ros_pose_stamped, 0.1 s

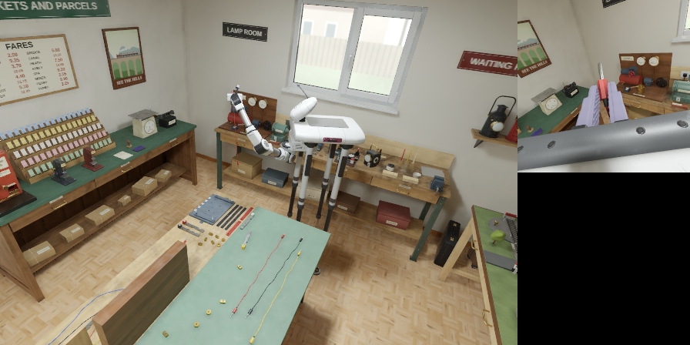R 696 -165 770, 18 -98 -8, -98 -18 0, 14. Base. Camera 573 2052 1431, -5 -85 -52, -100 2 6
pose: {position: {x: 0.6965, y: -0.1647, z: 0.7701}, orientation: {x: 0.564, y: -0.470, z: 0.522, w: 0.434}}
gripper: {position: 0.0136}
base: {forward: 0.0000, left: 0.0000, turn_left: 0.000}

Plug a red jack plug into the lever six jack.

pose: {position: {x: 0.6967, y: -0.1650, z: 0.7700}, orientation: {x: 0.564, y: -0.470, z: 0.522, w: 0.434}}
gripper: {position: 0.0000}
base: {forward: 0.0034, left: -0.0025, turn_left: 0.000}
